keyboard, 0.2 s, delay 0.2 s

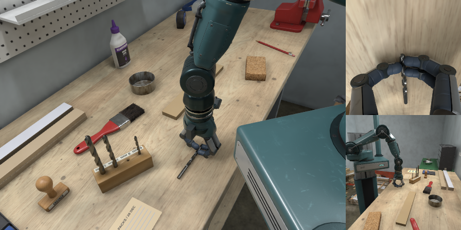R 27 496 401, 0 100 0, 83 0 -56, 2, tips 0 -9 107, 10 7 108, -10 7 108. Camera 494, -5 68 73, 100 8 0

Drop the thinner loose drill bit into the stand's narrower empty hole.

> d3 r25 s1 k1 e3 l1 x2
